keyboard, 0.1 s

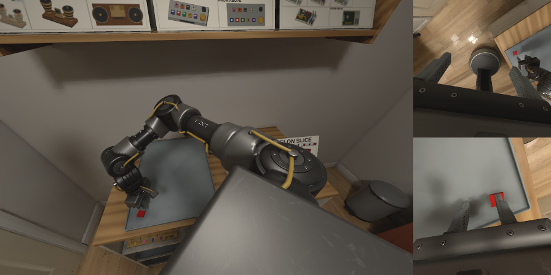R -274 631 274, 1 100 0, -10 0 -100, 46. L -544 207 76, 0 100 0, 58 0 81, 110. Base. Head -54 41. Camera 690, 0 66 75, 100 0 0

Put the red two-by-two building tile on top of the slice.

R> a7 f2 s8
